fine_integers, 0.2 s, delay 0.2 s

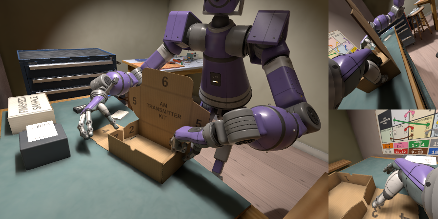R 570 -171 71, 10 72 -69, 98 3 17, 96, tips 15 -10 123, 21 102 125, 4 104 125, -13 102 122. L 489 104 52, 2 -25 -97, 3 97 -25, 10, tips 15 -35 123, 23 -60 125, 8 -60 124, -10 -43 56. Base. Camera 917 334 419, -74 -53 -41, -60 80 5
56992,-17107,7089,-16949,-18852,-9062,9600,1482,-990,12340,2138,10233,12523,385,10422,12522,-1260,10202,12168,48911,10367,5166,356,30978,-3890,963,1540,-3536,12308,2300,-6001,12543,755,-5997,12386,-1004,-4346,5594,0,0,0

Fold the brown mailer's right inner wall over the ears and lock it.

57104,-17066,7047,-16953,-18877,-9029,9600,1483,-1236,12265,2138,10585,12429,390,10645,12510,-1260,10674,12166,48836,10512,4211,281,31216,-3789,2546,1539,-2674,12409,2307,-6665,12541,704,-6654,12487,-1006,-3992,6480,-7,10,1
